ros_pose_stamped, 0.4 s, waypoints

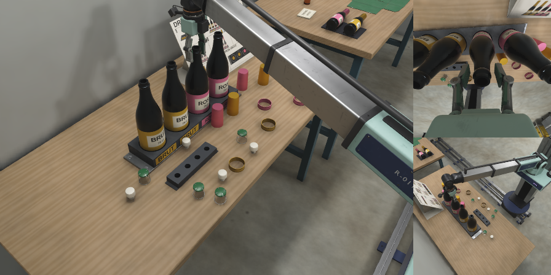R 942 -214 274, -3 0 -100, -2 -100 0, 52. Camera 263 581 911, 44 -56 -70, -78 -62 0
pose: {position: {x: 0.9419, y: -0.2144, z: 0.2744}, orientation: {x: 1.000, y: -0.009, z: -0.015, w: 0.000}}
gripper: {position: 0.0519}

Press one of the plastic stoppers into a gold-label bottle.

pose: {position: {x: 0.9335, y: -0.2091, z: 0.3352}, orientation: {x: 1.000, y: -0.009, z: -0.015, w: 0.000}}
gripper: {position: 0.0489}
